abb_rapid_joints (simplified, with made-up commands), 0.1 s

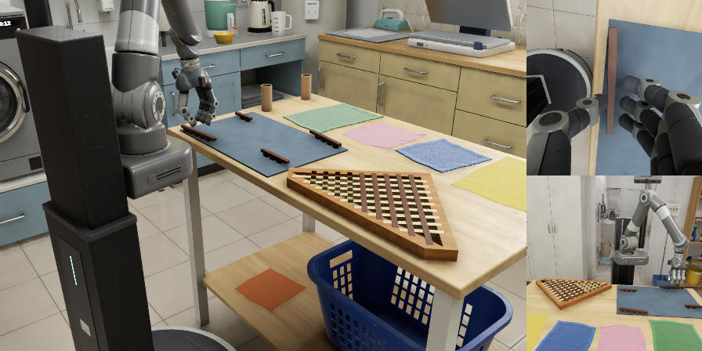R joints -30 19 6 119 -20 46 35, 448 262 71, 7 -1 -100, 99 -8 7, 15, tips 0 -21 176, 30 18 178, 0 18 178, -30 18 178. Torso joints 753. Base. Camera -572 -1050 612, 65 64 -42, 70 -72 -2
MoveAbsJ [-30.2,18.9,6.1,119.1,-19.6,46.0,34.5], v10, fine, tool0;
g_MoveTo 15.1;
Set_thumb [0.0,-20.8,176.3];
Set_index [30.3,18.2,177.8];
Set_middle [0.0,17.6,178.0];
Set_ring [-30.3,18.3,178.1];
Set_torso [753.3];
Set_base [0.0,0.0,0.0];

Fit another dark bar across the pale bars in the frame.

MoveAbsJ [-31.2,20.7,6.3,118.8,-19.6,43.7,36.1], v150, fine, tool0;
g_MoveTo 14.4;
Set_thumb [0.0,-20.7,176.3];
Set_index [30.3,18.1,177.8];
Set_middle [0.0,18.3,178.0];
Set_ring [-30.3,18.8,178.3];
Set_base [0.1,0.0,0.0];
